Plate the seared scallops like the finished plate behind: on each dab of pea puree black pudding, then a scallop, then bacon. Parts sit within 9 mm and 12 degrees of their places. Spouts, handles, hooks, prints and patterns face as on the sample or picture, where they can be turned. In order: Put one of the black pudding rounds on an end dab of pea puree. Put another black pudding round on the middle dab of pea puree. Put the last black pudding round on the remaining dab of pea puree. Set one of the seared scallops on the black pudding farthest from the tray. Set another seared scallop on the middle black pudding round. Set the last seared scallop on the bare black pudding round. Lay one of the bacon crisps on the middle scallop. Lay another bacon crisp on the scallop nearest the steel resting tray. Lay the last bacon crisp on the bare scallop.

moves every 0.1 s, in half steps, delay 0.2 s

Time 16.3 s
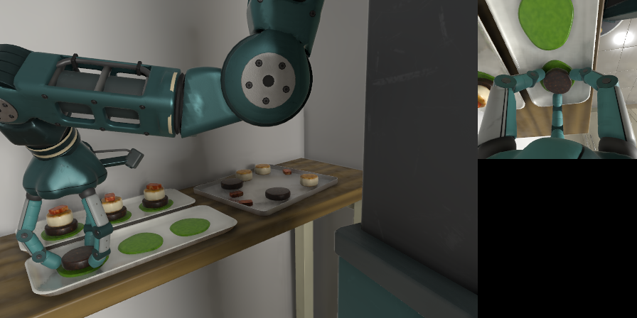C513 R442558356500600500497500400049t500467652i528516652m472516652e507503341

R500486500t500493500i506503500m495503500
R502472502i505503500
R507450511m497502500
R516438525500498500500
R534450553
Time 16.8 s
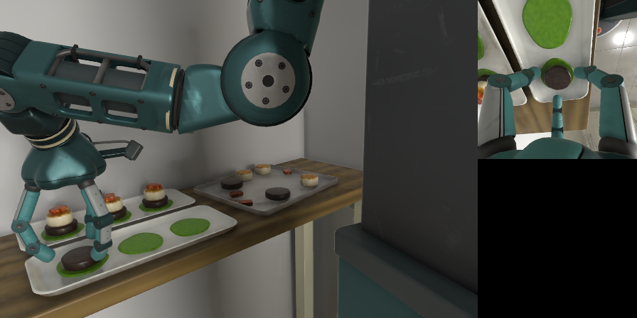C513 R442552357500600500497500400063t500460652i535520652m466520652e507503341

R550474578500498500500
R559490591500496500500
R559498593
R559500591500498500500
R559500591500498500500
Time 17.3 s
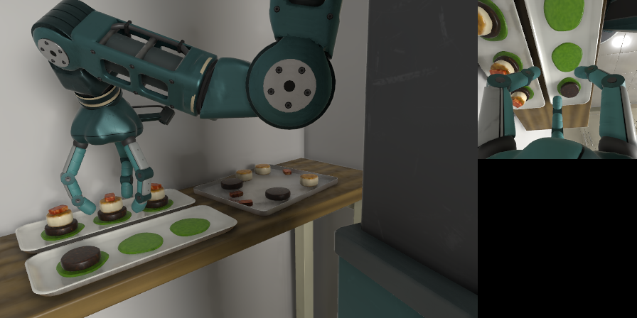C513 R455545376500600499500499400065t500459652i535520652m465520652e517504344

R559500591502496500500
R559500591
R559500593502496500500
R559500593
R559500591502496498500
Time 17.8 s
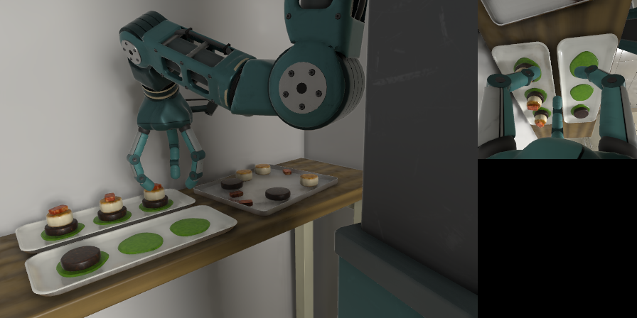C513 R471545401500600499503499400065t500459652i535520652m465520652e523505346

R559500591
R559500593502498500500
R557502591502498500500
R552514580
R543526565500498500500
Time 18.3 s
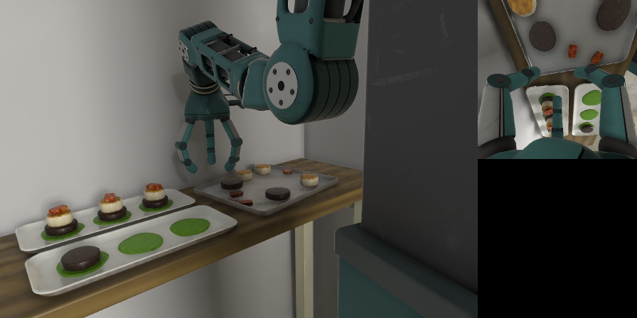C513 R487545426500600499505499400065t500459652i535520652m465520652e521504354

R525532540
R511530517502498498500
R502518502
R500508498
hold
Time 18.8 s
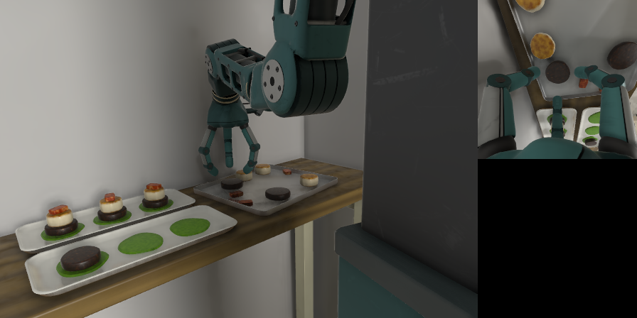C513 R493552435500600500507499400065t500459652i535520652m465520652e521503358

hold
hold
R500510500
R500520498500500502500
R502526496
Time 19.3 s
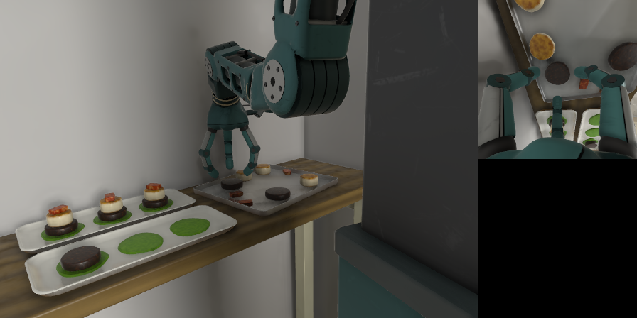C513 R493553435501600500507500400065t500459652i535520652m465520652e521503358

R502528498
R500522500
R500516500
R500508500
hold
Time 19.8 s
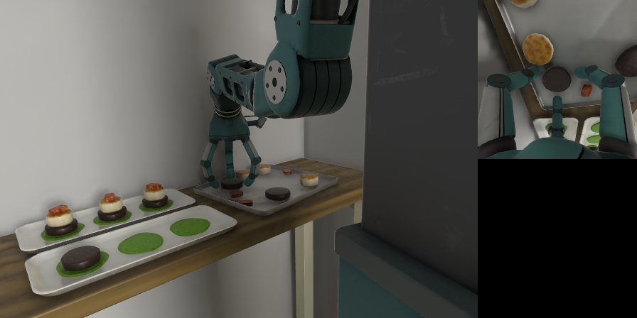C513 R493559435500600500507500400065t500459652i535520652m465520652e521504357

hold
Rt500503500i498499500m502499500
R500500500t500505500i496498500m503498500
hold
Rt500505500i496498500m504498500
Rt500505500i496498500
Rt500505500i496498500m503498500
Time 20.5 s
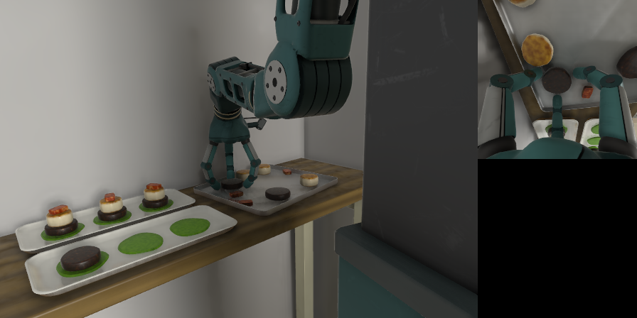C513 R493559435500600500507500400057t500464652i532518652m467519652e521504357

Rt500505500i496498500m503498500
Rt500502500i499500500m503498500
Rt500499500i501500500m503498501
Rt500503499i496498499m503499500
Rt500504499i495497499
Rt500505499m502499499
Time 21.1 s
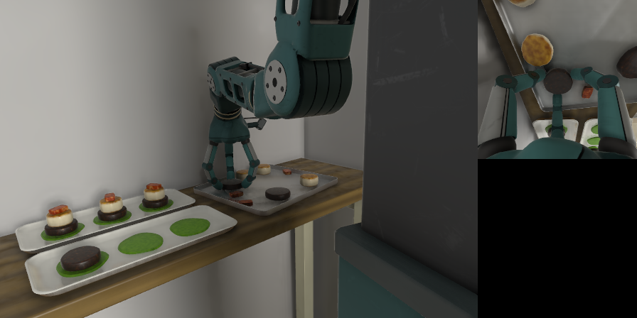C513 R493559435500600500507500400047t500470652i528516652m471517652e521504357

Rm503498499
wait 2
R500488500i496497499
R498476496
R491464481
R481460462
R467470437
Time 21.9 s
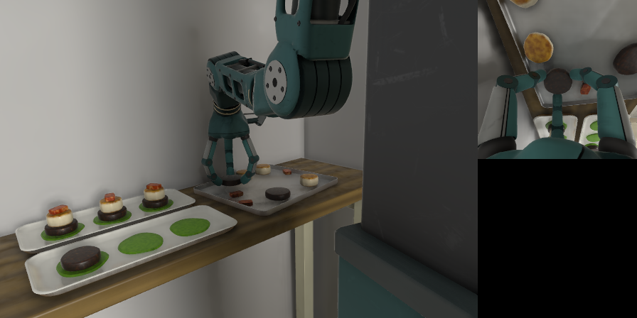C513 R493555433500600500507500400047t500470652i528516652m471516652e522504356

R456486416
R451498406
R451500406
R451500406
R451500408
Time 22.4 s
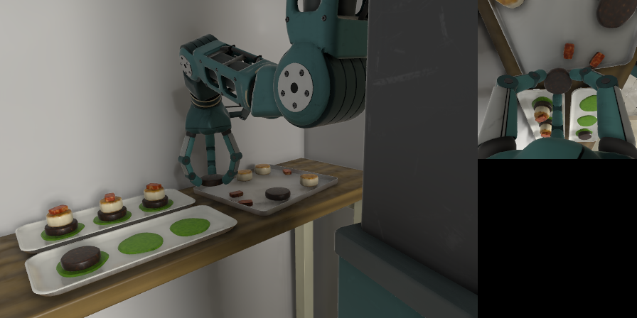C513 R482551412500600501507501400046t500470652i528516652m471516652e525505345

R451502408
R451502406
R451500406
R451500408
R454502414
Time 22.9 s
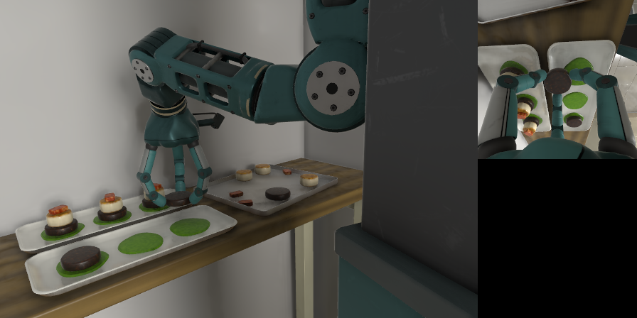C513 R468551387500600501507501400046t500471652i527516652m472516652e529505341

R461502427
R472506448
R482508469
R491506485
hold
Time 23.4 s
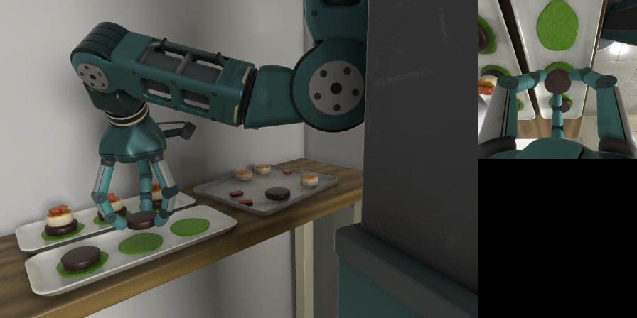C513 R459552370500600501507501400046t500471652i527516652m472516652e525505342

hold
R500500500
hold
hold
R502514500
R502526502
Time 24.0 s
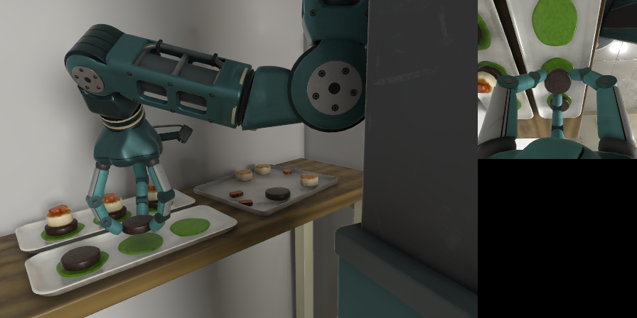C513 R459552369500600500507500400046t500471652i527516652m472516652e525505342

R502528502
R500520500
R500512500
hold
R500500500
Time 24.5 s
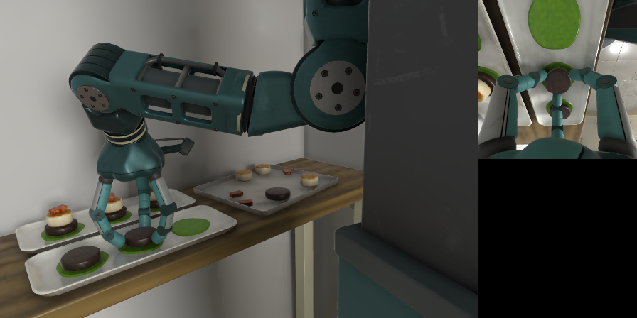C513 R459558370500600500507500400045t500471652i527516652m472516652e526505342

hold
Rt500501500i498499500
Ri499500500m501499500
Rt500499500i501500500m499500500
Rt500499500i501501500m499501500
Rt500498500i502501500m498501500
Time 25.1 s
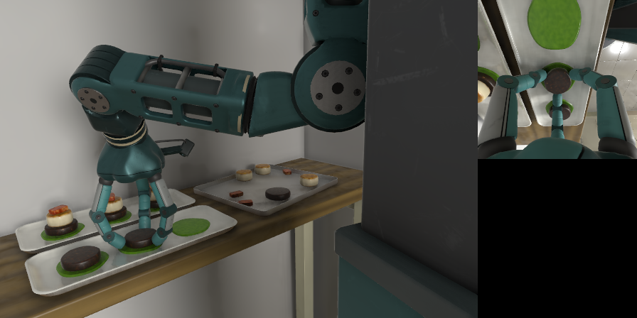C513 R459558369500600500507500400047t500470653i528516653m471517653e526505342

Rt500497500i502501500m497502500
R500496500t500493500i505503500m495503500
R500488500t500491500i506503500m494503500
R502480502500502500500m497502500
R517474515500508498500
R538472529500514498500
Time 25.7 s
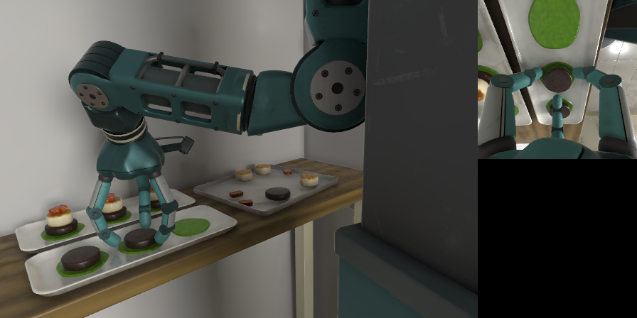C513 R459556370500600500507500400063t500460653i534520653m465520653e526505342

R557482544500522500500
R570494555500530500500
R574500558500534500500
R572500554500536500500
R566500551502536498500
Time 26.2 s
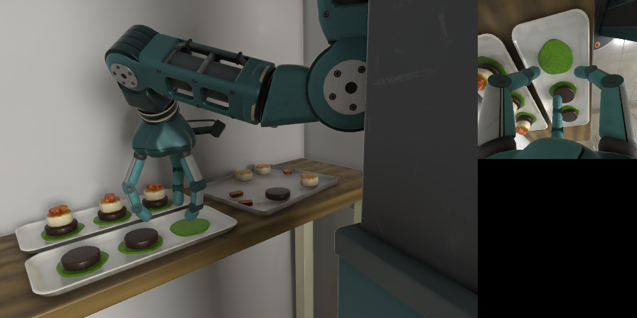C513 R474552381500600499484499401064t500459653i535520653m465520653e532505340

R564500551502534498500
R562500551502534498500
R562500551500534500500
R564500551500536500500
R566500551500536498500
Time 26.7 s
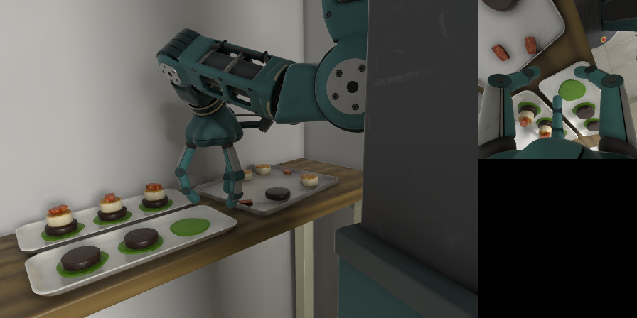C513 R492552395499600499453499411064t500459653i535520653m465520653e533505337

R568500553502534498500
R568500555502534498500
R566500551500530498500
R559500547500526498500
R545500535500518498500
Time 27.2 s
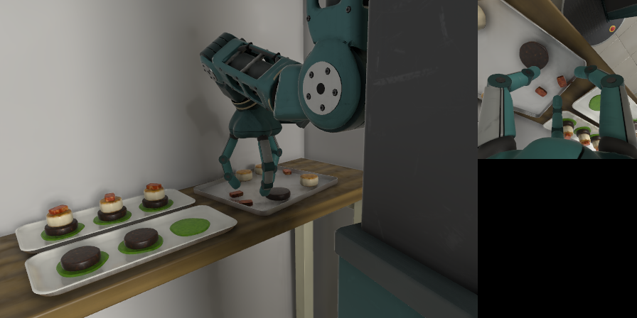C513 R510552409499600499428499430064t500459653i535520653m465520653e529505340

R528500524502510498500
R513500511
R504500504500502500500
R500500502500502500500
R500500500
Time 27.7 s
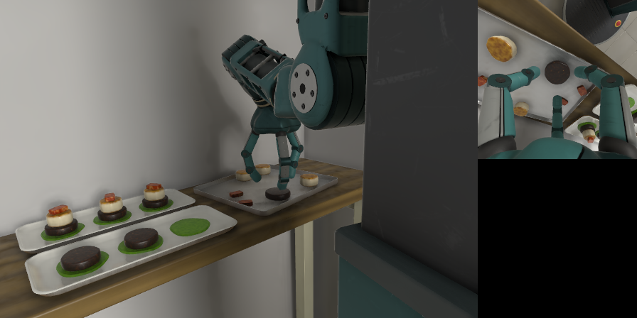C513 R517552415500600500422500438064t500459653i535520653m465520653e527505344

hold
hold
hold
R500510500
R500520500
R500526500
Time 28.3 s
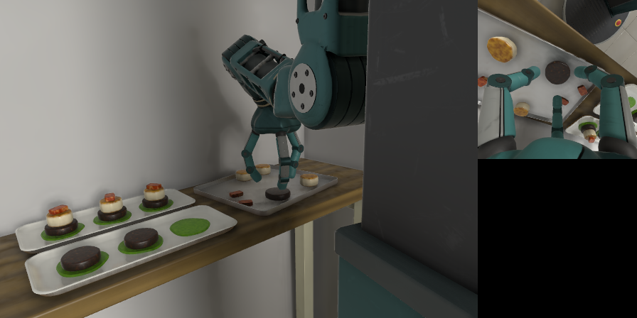C513 R517553415500600500421500438064t500459653i535520653m465520653e527505344

R500528500
R500524500
R500516500
R500508500
hold
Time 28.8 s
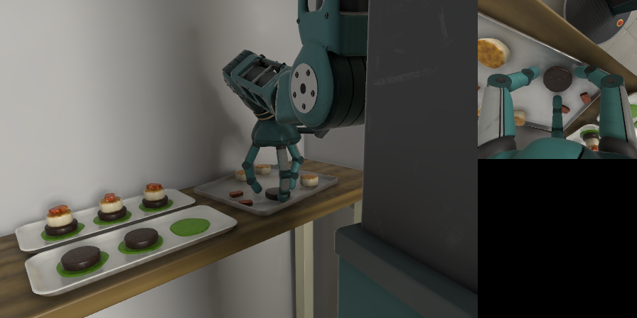C513 R517559415500600500421500438064t500459653i535520653m465520653e528505343

hold
Rt500506500i495497500m505497500
hold
Rt500506500i495497500
Rt500506500i495497500m505497500
Rt500506500i495497500m505497500
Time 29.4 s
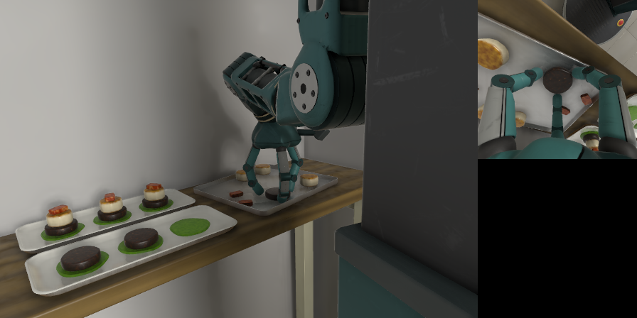C513 R517559415500600500421500438054t500465653i531518653m469518653e528505343

Rt500506500i495497500m505497500
Rt500502499i498499499m502499499
Rt500504498i495497498m505497498
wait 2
R500488500m504498499
R496476498
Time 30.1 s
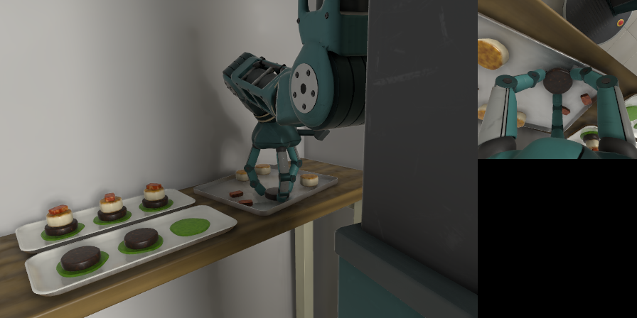C513 R517559415500600500421500438047t500469652i528516653m473516652e528505343

R481468487502494500500
R462468469500488500500
R441478452500480500500
R426492440500472500500
R419500434500468500500
